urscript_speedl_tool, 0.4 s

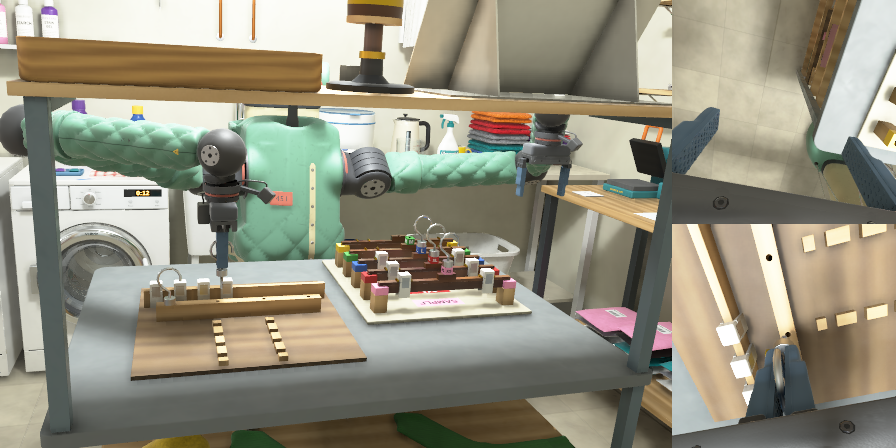R -199 378 1090, 0 100 0, 25 0 -97, 4. L 541 292 1505, 0 100 0, -97 0 -26, 110. Base. Camera 500, 1 26 97, 100 -5 0

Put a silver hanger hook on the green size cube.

speedl(in_tool([0.202, -0.079, -0.043, 0.00, -0.01, -0.08]), a=5) # right
rq_move(255) # right
speedl(in_tool([0.001, -0.001, 0.001, 0.00, 0.00, 0.00]), a=5) # left
rq_move(0) # left
set_base([0.000, 0.000, 0.002])
